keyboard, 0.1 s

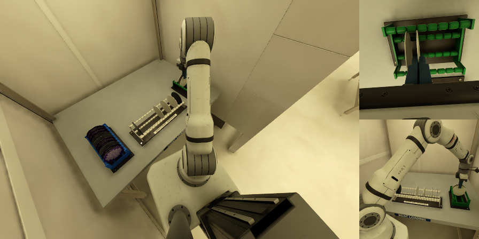R 35 564 743, 0 100 0, 74 0 -68, 0. Camera 682, 0 84 55, 100 0 0

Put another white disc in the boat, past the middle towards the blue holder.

> r4 x1
